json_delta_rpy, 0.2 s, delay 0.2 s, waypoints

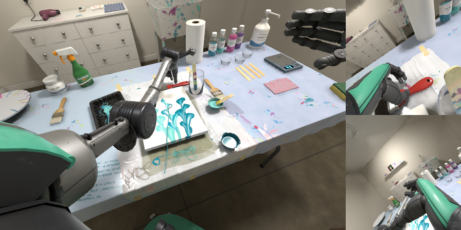R 466 -47 397, -33 94 -9, 92 34 21, 96, tips 15 -12 123, 21 106 124, 4 106 125, -13 107 122, -28 104 102. L 728 354 42, 8 -10 -99, -72 -69 1, 25, tips 16 -28 123, 23 -70 125, 6 -68 124, -10 -40 65, -21 -39 59. Camera 140 38 508, 57 34 -75, 44 -89 -7

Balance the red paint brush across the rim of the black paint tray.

{"right": {"position": {"x": -0.2, "y": 0.1, "z": 0.6}, "rotation": {"roll": 0.0, "pitch": 0.2, "yaw": -0.1}}, "left": {"position": {"x": 0.4, "y": -3.5, "z": 0.3}, "rotation": {"roll": -0.3, "pitch": -0.4, "yaw": 0.1}, "grip": 0.33, "thumb": {"thumb_x": -0.3, "thumb_y": 4.4, "thumb_z": 0.6}, "index": {"index_x": 0.4, "index_y": -1.4, "index_z": 0.3}, "middle": {"middle_x": 0.0, "middle_y": -1.8, "middle_z": 0.5}, "ring": {"ring_x": 0.0, "ring_y": -0.1, "ring_z": 1.0}, "little": {"little_x": 0.6, "little_y": 0.3, "little_z": 0.2}}}
